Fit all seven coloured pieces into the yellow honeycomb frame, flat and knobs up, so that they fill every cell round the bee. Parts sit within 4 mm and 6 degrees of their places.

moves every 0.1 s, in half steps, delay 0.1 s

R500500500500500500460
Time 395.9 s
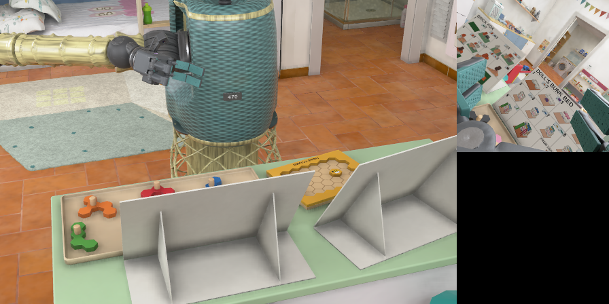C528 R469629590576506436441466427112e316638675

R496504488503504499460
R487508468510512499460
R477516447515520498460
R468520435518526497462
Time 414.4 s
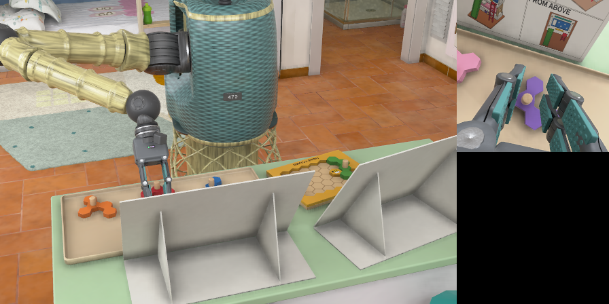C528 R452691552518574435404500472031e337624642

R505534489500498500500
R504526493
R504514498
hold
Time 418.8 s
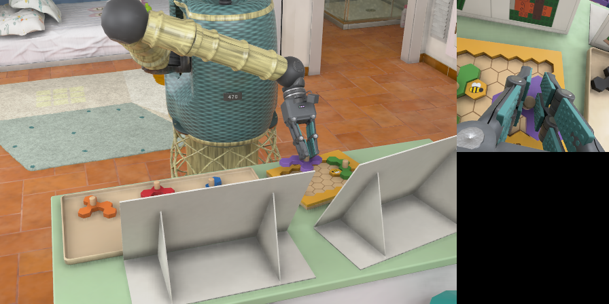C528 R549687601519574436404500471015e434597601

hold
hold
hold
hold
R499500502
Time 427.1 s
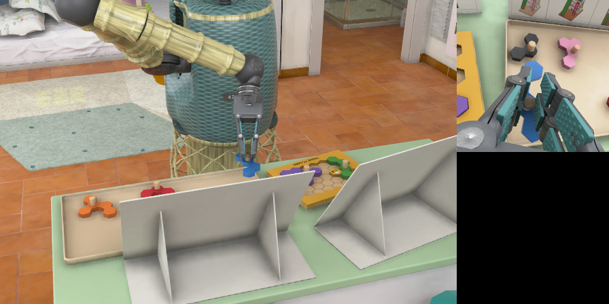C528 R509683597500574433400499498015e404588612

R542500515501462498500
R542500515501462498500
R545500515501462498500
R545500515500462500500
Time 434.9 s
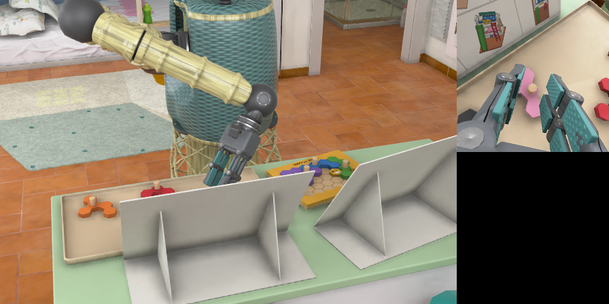C528 R488688560453574451427500569031e407597605

R488518492500518500500
R497508498500508500500
hold
hold
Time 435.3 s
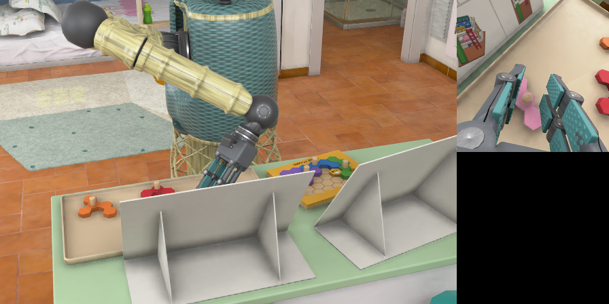C528 R485691558446573458438500579031e409600603

R500500500
R497510498
R494524494e495520492
R491532492
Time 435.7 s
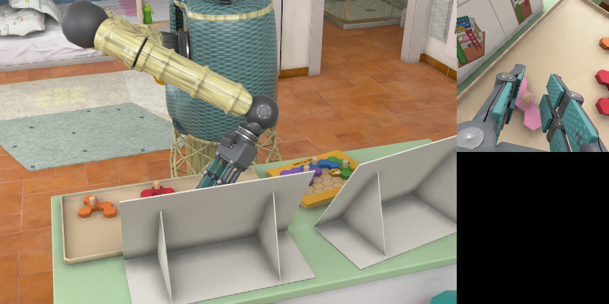C528 R485692558446573458438500579032e409600603

R490530494
R493520496
hold
hold
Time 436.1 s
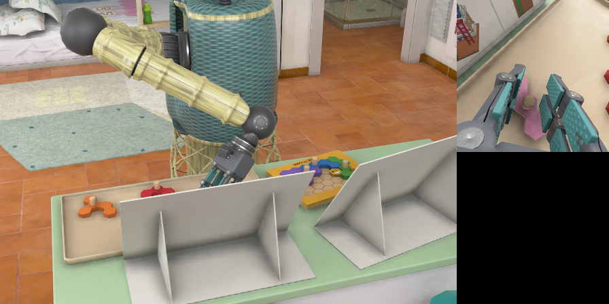C528 R483698556446573458438500579032e408604602

hold
hold
hold
R500500500500500500483
hold
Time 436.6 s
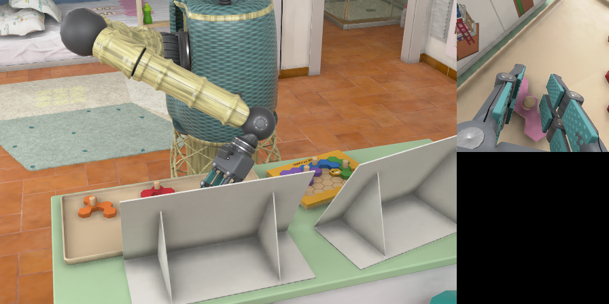C528 R483698556446573458438500579031e408604602

hold
hold
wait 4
R502488501
R503468502
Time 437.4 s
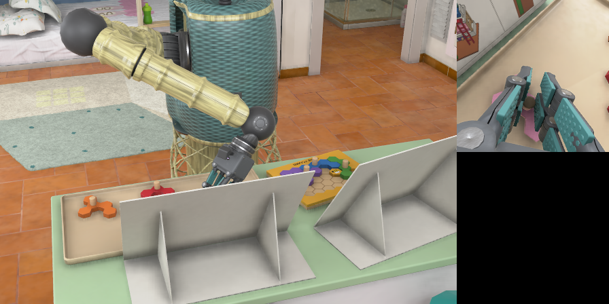C528 R483698556446573458438500579015e408604602

R510454504500492500500
R520454506500476500500
R530462509500466500500
R536472514500464500500
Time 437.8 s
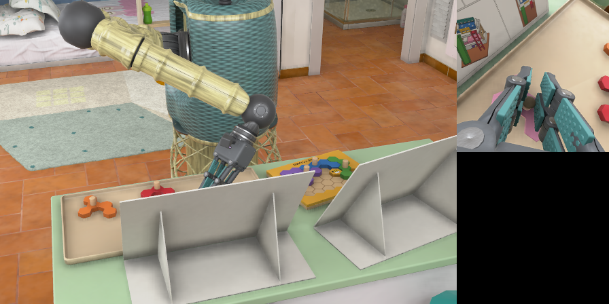C528 R485690557450573454432500573015e406599605

R542478515500464500500
R545484515500464500500
R545490515500464500500
R547492516500464500500
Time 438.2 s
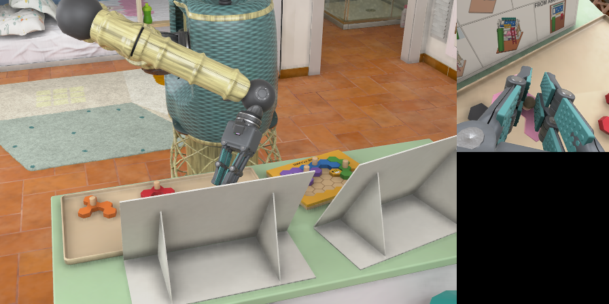C528 R494685560465573442414500552015e405595607

R547492516500464500500
R546494517500462500500e493504500
R546498517500462500500
R546500517501464498500
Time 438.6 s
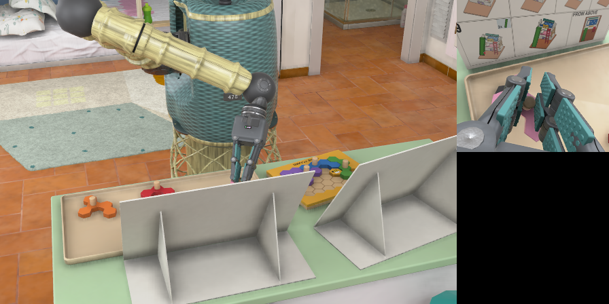C528 R504683563482573434403499526015e404594608

R549500517501464498500
R547500516500462500500
R546500517500462500500
R546500517501464498500
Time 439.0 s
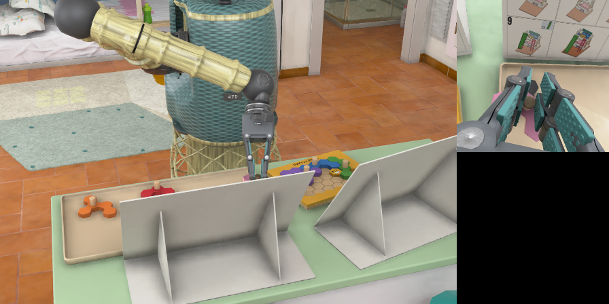C528 R515683567501573431400499498015e403595607

R546500517501464498500
R546502517501464498500
R548502518500462500500
R548500518500462500500
